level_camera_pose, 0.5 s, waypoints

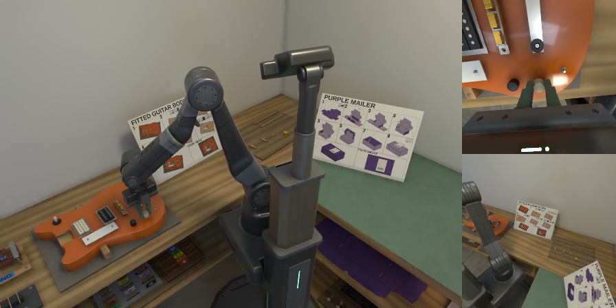R -351 925 930, 0 100 0, 79 0 62, 21. Base. Camera 1869, -2 59 81, 100 4 0
R412731483500600500579500562021 B500500500

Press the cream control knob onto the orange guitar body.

R412734483500600500579500562000
